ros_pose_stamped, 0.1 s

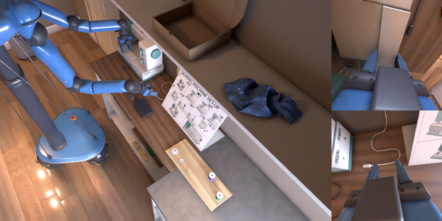R 576 -436 865, 70 3 -71, 3 -100 0, 50. L 631 -2 880, 0 0 -100, -100 2 0, 51. Base. Camera -1 -1394 2168, 34 48 -81, 82 -58 0
right_pose: {position: {x: 0.5763, y: -0.4361, z: 0.8653}, orientation: {x: -0.924, y: -0.015, z: -0.381, w: 0.008}}
right_gripper: {position: 0.0498}
left_pose: {position: {x: 0.6308, y: -0.0015, z: 0.8796}, orientation: {x: 0.702, y: -0.713, z: 0.000, w: 0.002}}
left_gripper: {position: 0.0513}
base: {forward: 0.0000, left: 0.0000, turn_left: 0.000}

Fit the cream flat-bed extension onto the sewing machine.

right_pose: {position: {x: 0.5760, y: -0.4360, z: 0.8658}, orientation: {x: -0.924, y: -0.015, z: -0.382, w: 0.008}}
left_pose: {position: {x: 0.6302, y: -0.0013, z: 0.8776}, orientation: {x: 0.702, y: -0.713, z: 0.001, w: 0.001}}
left_gripper: {position: 0.0416}
base: {forward: 0.0000, left: -0.0001, turn_left: 0.000}
